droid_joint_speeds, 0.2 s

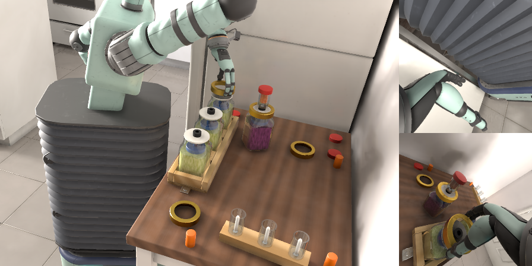R joints 133 48 -100 131 -112 122 -46, 355 -134 982, 0 0 -100, 24 -97 0, 70, tips 13 -5 105, 18 77 105, 3 78 105. L joints -43 24 -6 97 96 -40 -96, 53 285 513, 0 0 -100, -65 76 0, 81, tips 13 10 103, 18 -89 104, 3 -89 105. Torso joints 182. Base. Camera 183 -1212 1521, 9 83 -55, 100 -5 8

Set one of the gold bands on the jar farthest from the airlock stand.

[-0.11, -0.04, -0.04, 0.03, -0.07, -0.07, 0.12, 0.32, 0.000, 0.000, 0.000, 0.000, 0.000, 0.000, 0.000, 0.000, 0.000, 0.00, 0.00, 0.00, 0.00, 0.00, 0.00, 0.00, 0.00, 0.000, 0.000, 0.000, 0.000, 0.000, 0.000, 0.000, 0.000, 0.000, 0.000, 0.000, 0.000, 0.00]
